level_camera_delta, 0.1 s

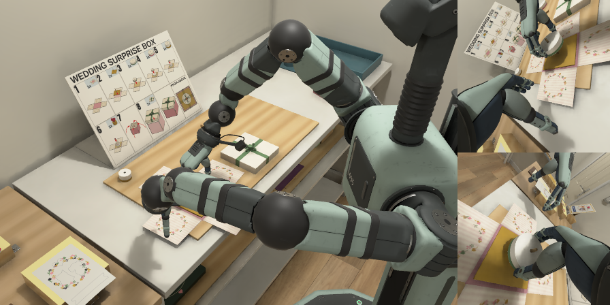R -80 810 897, -1 100 1, -79 0 -62, 65, tips 12 1 105, 21 79 105, 5 79 106, -9 36 48. L -150 788 739, 0 100 0, 30 0 -95, 81, tips 13 10 103, 18 -89 104, 3 -89 105, -11 -90 102. Base. Camera 880, 1 62 78, 100 -1 0

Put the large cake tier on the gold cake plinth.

R500524500500500500485t501506501i499495500m500498500r500500500 L500500500 B500500500
